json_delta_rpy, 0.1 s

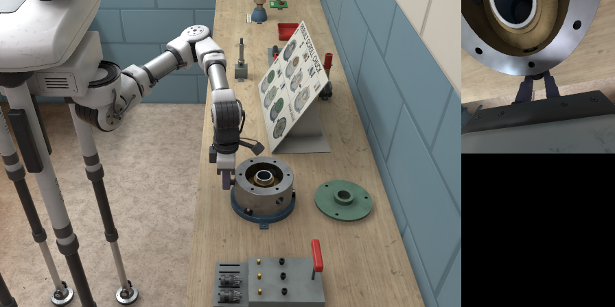R 575 -82 70, -1 1 -100, 1 -100 -1, 23. Base. Camera 610 -1055 957, -2 78 -63, 100 2 0

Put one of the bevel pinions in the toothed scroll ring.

{"arm": {"position": {"x": 4.7, "y": 0.0, "z": 0.3}, "rotation": {"roll": -0.1, "pitch": -0.3, "yaw": -0.1}, "grip": 0.09}}
